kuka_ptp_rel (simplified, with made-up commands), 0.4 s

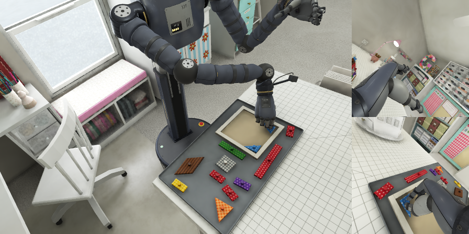R joints 68 -12 -95 54 35 -86 121, 596 111 33, 11 12 -99, 72 -69 0, 0, tips 15 36 124, 16 55 126, 7 43 69, -10 41 61, -21 40 55. L joints 17 21 18 127 74 -54 53, 510 222 433, 31 -95 5, -91 -31 -29, 96, tips 15 12 123, 21 -106 124, 4 -106 125, -13 -107 122, -28 -104 102. Torso joints 847. Camera 957 -444 794, -63 26 -74, 51 85 -14

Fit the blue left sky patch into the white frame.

R: PTP_REL {A1 -0.24, A2 -3.88, A3 0.59, A4 -6.60, A5 0.11, A6 0.52, A7 -0.38}
L: PTP_REL {A1 -0.02, A2 0.02, A3 0.06, A4 -0.05, A5 0.10, A6 0.00, A7 -0.07}
